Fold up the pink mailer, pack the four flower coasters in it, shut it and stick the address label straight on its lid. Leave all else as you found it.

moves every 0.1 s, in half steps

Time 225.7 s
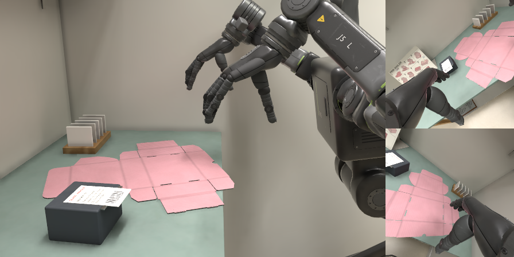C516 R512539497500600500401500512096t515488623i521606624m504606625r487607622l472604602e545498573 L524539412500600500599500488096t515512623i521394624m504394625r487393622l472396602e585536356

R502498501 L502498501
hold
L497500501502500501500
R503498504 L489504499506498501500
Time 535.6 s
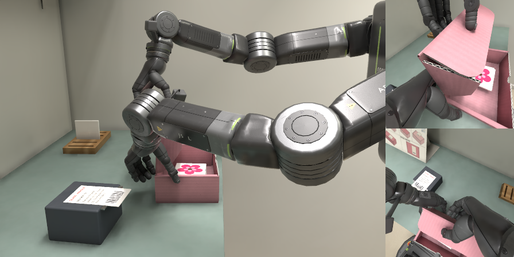C516 R480549459548581466413548493035t515522625i521572625m504572625r487573622l473575609e548516510 L482583441539590521570486430080t515501624i521406625m504406625r488405621l473405607e544540371

hold
hold
hold
Rt496505499
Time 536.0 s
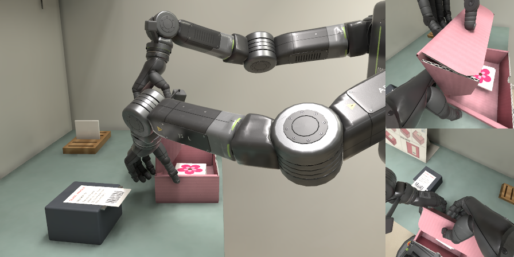C516 R480549459548581466413548493034t516523624i521572625m504572625r487573622l473575609e548516510 L482583441539590521570486430080t515501624i521406625m504406625r488405621l473405607e544540371

R503504504501500503500
R514504503502500514500t496504499
R530506503502500528500
R542510505503500535500t497503499
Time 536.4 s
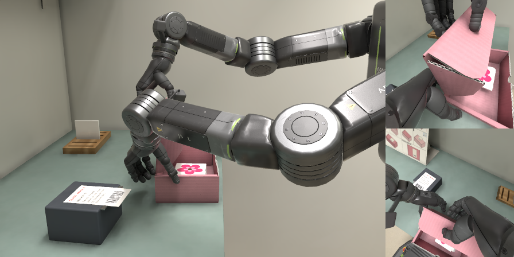C516 R482549459539586466408539493034t515523624i521572625m504572625r487573622l473575609e551521517 L482583441539590521570486430080t515501624i521406625m504406625r488405621l473405607e544540371

R549514504501500538500t497503500
R550518502501500538500t497502500e545546571
R548522501502500537500t498501500
R547526501502498537500t498501500
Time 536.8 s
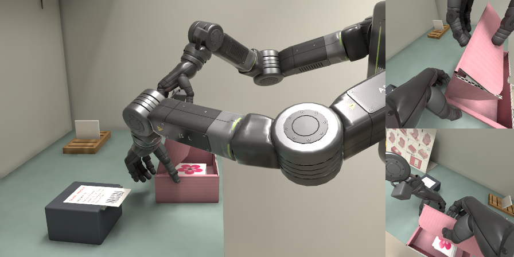C516 R492552459513594467401512494034t514524624i521572625m504573625r487573622l473575609e560531532 L482583441539590521570486430080t515501624i521406625m504406625r488405621l473405607e544540371

R545530500502500537500t498500500
R542534501502500537500
R540538500502500537500
R536540500502500537500t498501500
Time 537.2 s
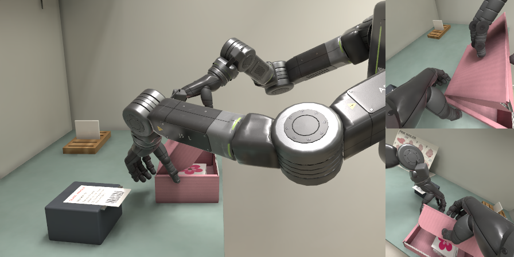C516 R500558459487594468401484494036t514521624i521572625m504573625r487573622l473575609e571540541 L482583441539590521570486430080t515501624i521406625m504406625r488405621l473405607e544540371

R534540499502500537500
R531542500502502537500
R527544500501502538500t499503500
R522546500503500539500e564552507
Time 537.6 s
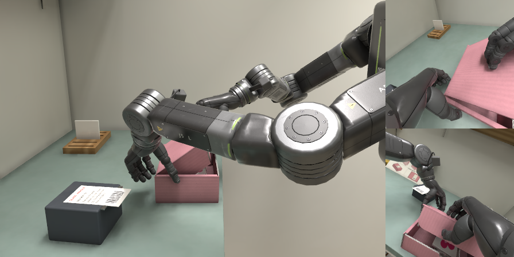C516 R506566459462587469409459494038t514520624i521572625m504573625r487573622l473575609e583551544 L482583441539590521570486430080t515501624i521406625m504406625r488405621l473405607e544540371

R521544499502500537500
R523532498502504519500t500504500
R525516499502506496500m499498500
R517506497507508481500t500506500
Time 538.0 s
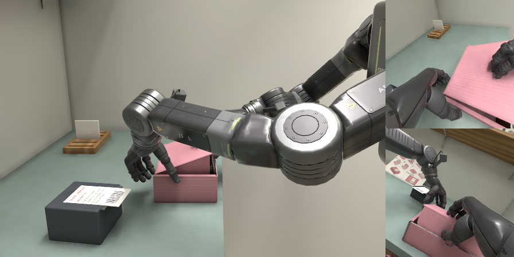C516 R510572459450582472415447495039t514520625i521572625m504575626r487575622l473575609e592558544 L482583441539590521570486430080t515501624i521406625m504406625r488405621l473405607e544540371

R511506496513510473500m499496499r501497499
R507506495518512469500t501500500m500495499
R505506494518510469500t501497500r500499500
R504510493516508468500r500501500e450482466
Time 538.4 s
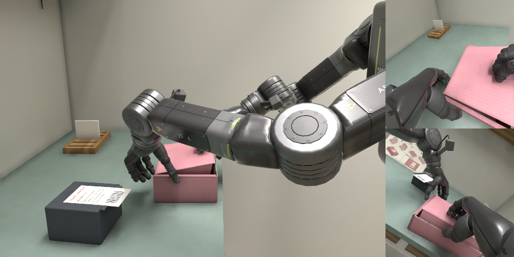C516 R512574459465592483407464497034t514524625i521572625m503574626r488572621l473575609e582557538 L482583441539590521570486430080t515501624i521406625m504406625r488405621l473405607e544540371

R503514495513508469500m501496499
R504518497513506478500 L502498501
R505524498512504490500
R504518500
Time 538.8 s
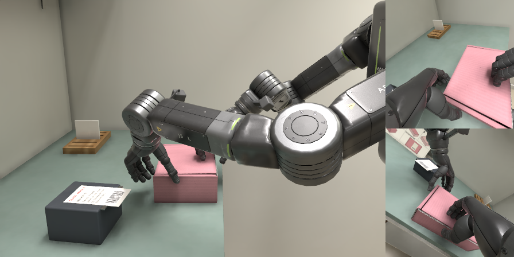C516 R513579459483598496401483499035t515521625i521572625m504571625r488573621l473575609e576555532 L482583441539590521570486430080t515501624i521406625m504406625r488405621l473405607e544540371

R503506499502500501500
hold
Rm500500501
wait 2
R502472501m499501501 L498466490507488508500
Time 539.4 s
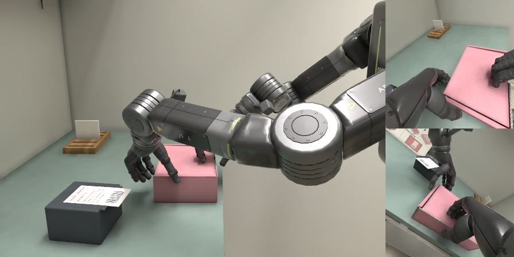C516 R513580459482598497402482499035t515521625i521572625m504570625r488573621l473575609e576555532 L482583441539590521570486430080t515501624i521406625m504406625r488405621l473405607e544540371

R502446501t500504499i500498500m500497500r500498500l500497500 L494436479514476516500t500497500i500504500m500503500r500503500l500503501e517502433
R497440501500494500500t500505500i500496500r500495500l500495500 L495436473514474522500t500491500i500510500m500509500r500509500l500508502
R494452504501486498500i500496500 L502454474510476525500t500488500i500513500m500512500r500512500l500512502
R485468513501476498500t500504500i500498500 L507476477505478527500t500488500i500513500m500512500r500512500l499511500
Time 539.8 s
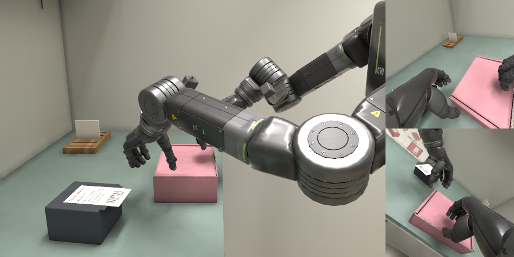C516 R512569459483599496402483494028t515525625i521569625m504568625r488569621l473571609e573551533 L480572437520592534582503443064t515493624i521414625m504414625r488413621l473414610e549541357

R478480518500468496500t501513497i500494499m500496499 L509490478503480530500t500489500i500513500m500512500r500512500
R477486520500464496500t500500499i500499500m499500500 L509500478502482532500t500489500i500512500m500512500r500512500l499507499
R478486518502464496500t500497500m500501500 L510502476501482530500t500490500i500512500m500512500r500512500l500511500
R476484517501464498500e497464530 L512504475501482530500t500491500i500504500m500510500r500510500l500506500
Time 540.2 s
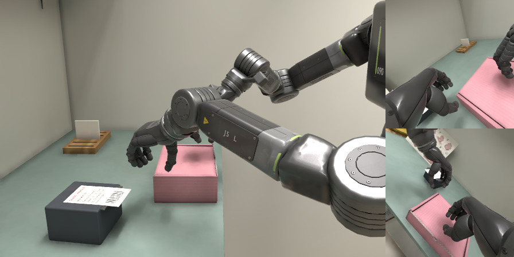C516 R507566463488599494406487469022t515529623i521566625m504567625r488568621l473570609e573545540 L480571432493593536587524456036t515480624i521430625m504428625r488428621l472425609e558546347

R476486517501464498500t500497501 L512504475500482531500t500491500i500504500m500505500r500505500l500505500
R478486518502464496500 L511506474502482532500t500497500i500503500m500503500r500503500l500503500
R478484518502464496500 L509506473502482532500t500496500
R478486518504466497500 L510508471499482533500t500494498i500503499m500503499
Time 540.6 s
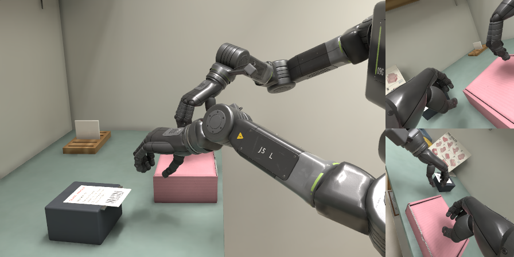C516 R503564466492599492416489447026t515526624i521567625m504568625r488568621l473570609e572537544 L481572427469589535584542467025t515474624i521434625m504434625r488433621l472431609e569555342

R478486518503466499500 L511508474499482533500t500498500i500501500m500501500
R477486515501464498500 L509510473502482532500
R477486515504464497500 L508510470502480532500i500499501
R477486515504464497500 L509510469501480534500m500499500
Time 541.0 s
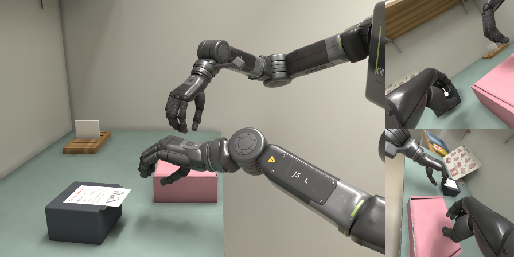C516 R497561470496600493435492425026t515526624i521567625m504568625r488568621l473570609e568533543 L482574419442576529574564480021t515471624i521435625m504435625r488434621l472432609e583567346

R478484518503464499500 L508512466501482534500
R479486516504464500500 L507512463499480533500
R479486516504464500500 L508512461500480531500
R477486515504462500500 L509512455501480534500
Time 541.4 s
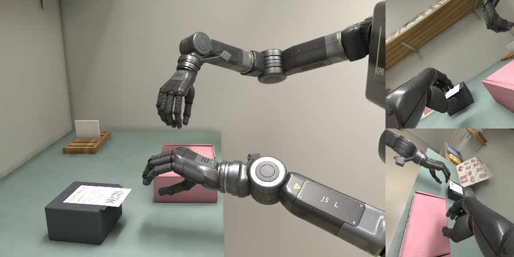C516 R491558473499600495458495410026t515526624i521567625m504568625r488568621l473570609e563529538 L483575411422559519558581490022t515472624i521434626m504434625r488434621l472432609e602580360

R477486515504464500500 L509512451500482531500
R479484516504464500500 L508512470498488517500
R479484516504464500500 L503506490
R478486514504464500500
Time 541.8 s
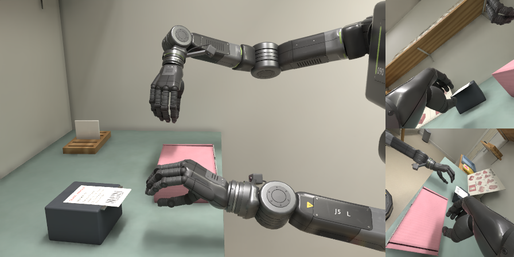C516 R486555477500600498484498401026t515526624i521567625m504568625r488568621l473570609e556523530 L484577405413547512547588493022t515472624i521435626m504434625r488434621l472432609e613585382

R479488512504466502500 L501498498
R488492507504480502500
hold
R504496502
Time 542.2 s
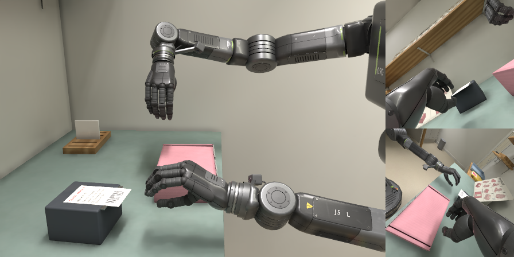C516 R483554479500600500500500400026t515526624i521567625m504568625r488568621l473570609e552518523 L484577404413547512547588494022t515472624i521435626m504434625r488434621l472432609e613585382

hold
L495498502t500499500i500501500r500501500l500501500
L463504507m500501500
L432510511
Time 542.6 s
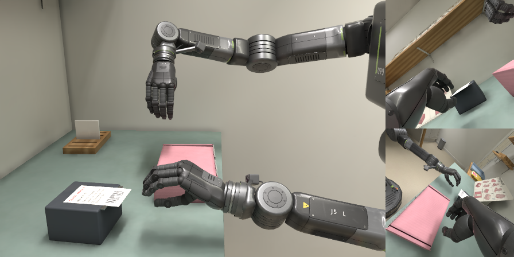C516 R483554479500600500500500400026t515526624i521567625m504568625r488568621l473570609e552518523 L481577405413547512547588494021t515471624i521435626m504435625r488434621l472433609e610584383

L424510514r500501500
L436506513
L451502509
L464498505t500497500i500504500m500502500r500502500l500503500
